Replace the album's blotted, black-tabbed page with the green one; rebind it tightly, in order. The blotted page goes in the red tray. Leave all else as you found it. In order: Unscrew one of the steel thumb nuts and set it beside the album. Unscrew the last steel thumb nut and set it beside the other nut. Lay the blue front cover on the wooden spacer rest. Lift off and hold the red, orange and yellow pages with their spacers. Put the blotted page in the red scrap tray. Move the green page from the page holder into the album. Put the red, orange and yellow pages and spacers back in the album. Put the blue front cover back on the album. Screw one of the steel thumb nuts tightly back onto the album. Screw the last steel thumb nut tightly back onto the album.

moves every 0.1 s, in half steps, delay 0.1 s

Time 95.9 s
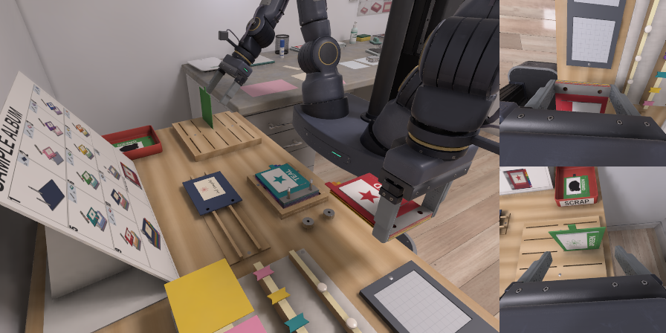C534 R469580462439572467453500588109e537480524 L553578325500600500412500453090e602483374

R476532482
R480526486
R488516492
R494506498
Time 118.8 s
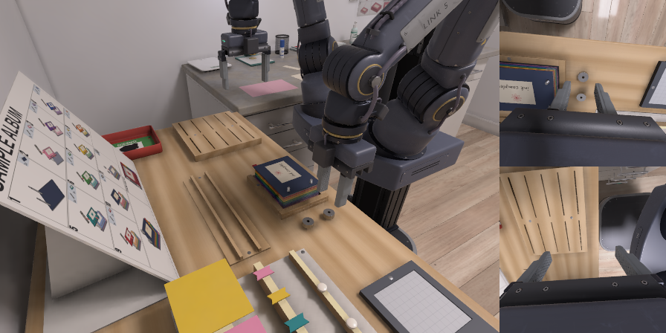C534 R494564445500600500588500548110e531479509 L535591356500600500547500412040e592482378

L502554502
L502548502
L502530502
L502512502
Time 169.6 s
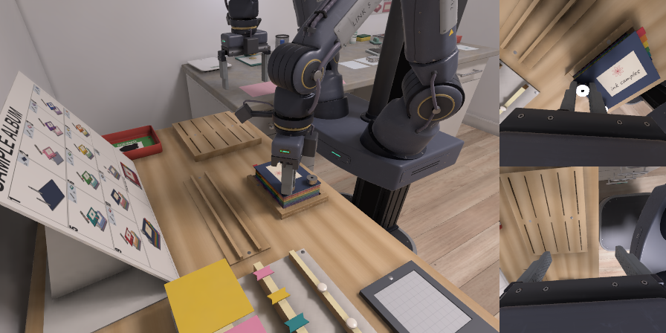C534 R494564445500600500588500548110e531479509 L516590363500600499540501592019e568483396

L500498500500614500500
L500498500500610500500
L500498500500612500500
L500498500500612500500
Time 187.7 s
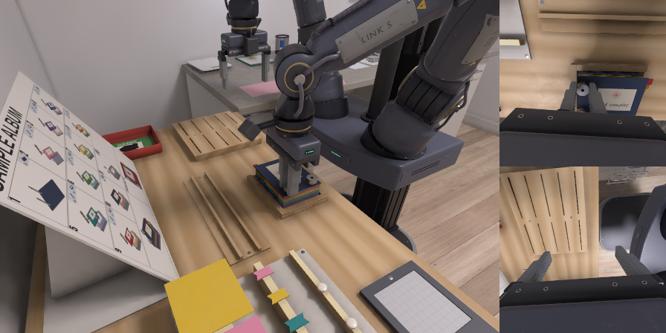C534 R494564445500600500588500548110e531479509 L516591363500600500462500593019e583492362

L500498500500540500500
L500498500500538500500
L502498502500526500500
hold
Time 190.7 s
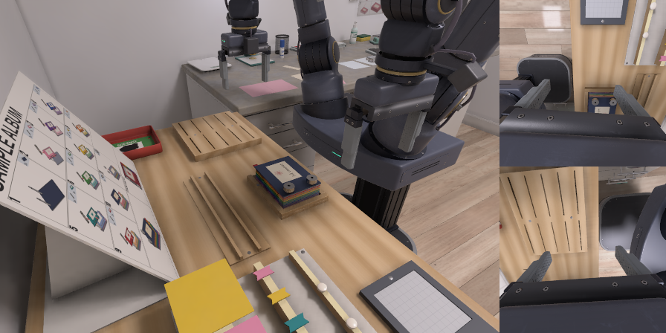C534 R494564445500600500588500548110e531479509 L550565350500600500410500457110e615480385

hold
hold
hold
hold
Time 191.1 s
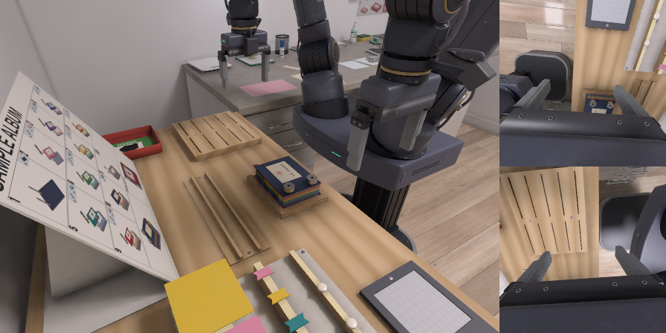C534 R494564445500600500588500548110e531479509 L551565350500600500412500453110e615480386

hold
hold
hold
hold
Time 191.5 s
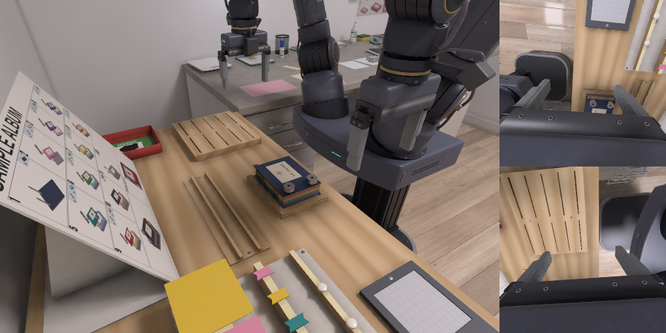C534 R494564445500600500588500548110e531479509 L550565350500600500412500453110e615480386

hold
hold
hold
hold
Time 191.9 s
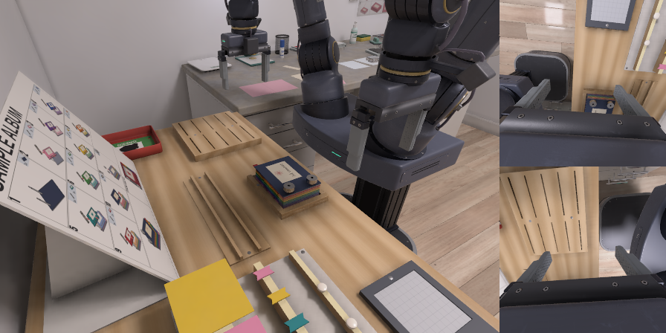C534 R494564445500600500588500548110e531479509 L550565350500600500412500453110e615480386

done
